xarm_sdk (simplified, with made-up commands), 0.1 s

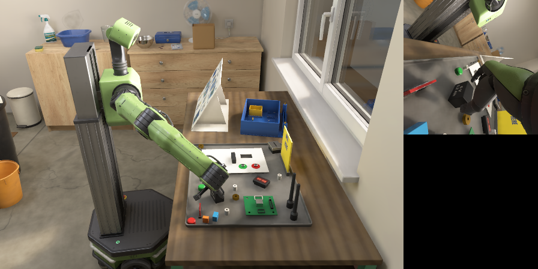R 397 -532 56, 38 27 -89, -29 94 16, 44, tips 15 6 124, 15 87 125, 6 44 75, -10 40 66. Base. Camera 230 -1473 825, 11 86 -49, 99 -14 -2
arm.set_servo_cartesian([397.5, -532.2, 56.3, 169.9, 26.0, -167.4])
arm.set_gripper_position(390)
arm.move_thumb(15.2, 6.3, 124.4)
arm.move_index(14.7, 87.0, 125.1)
arm.move_middle(6.3, 43.7, 74.7)
arm.move_ring(-9.9, 40.3, 65.8)
base.move(0.0, 0.0, 0.0)

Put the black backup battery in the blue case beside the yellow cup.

arm.set_servo_cartesian([397.2, -532.5, 45.9, 170.5, 26.1, -167.5])
arm.set_gripper_position(380)
arm.move_thumb(15.2, 8.2, 124.4)
arm.move_index(14.7, 84.6, 125.1)
arm.move_middle(6.1, 43.7, 75.1)
